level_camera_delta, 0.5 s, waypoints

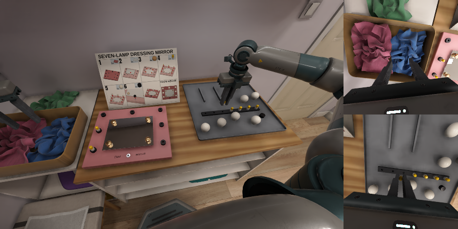R 275 481 498, 0 100 0, 99 0 12, 13. L -570 412 315, 0 100 0, 90 0 43, 60. Base. Head -19 49. Camera 569, 0 76 65, 100 0 0

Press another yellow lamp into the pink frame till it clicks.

R295481487499500500487 L499501500500500500500 B500500500
